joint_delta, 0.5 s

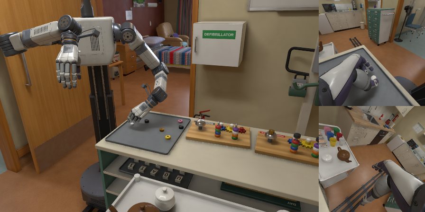R joints 88 13 -76 86 -128 90 -112, 625 21 387, 0 0 -100, 100 0 0, 96, tips 15 -12 123, 21 106 124, 4 106 125, -13 107 122, -28 104 102. L joints -21 36 0 106 84 -71 -36, 297 219 45, -38 -42 -82, -71 70 -3, 17, tips 15 -24 124, 15 -70 125, 6 -43 74, -10 -40 66, -22 -39 60. Torso joints 854. Base. Camera 1531 250 640, -92 10 -39, 12 99 -2

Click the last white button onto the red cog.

L505493493479497506482499t500499500i500500500m500500501r500500500l500500500 B500500500
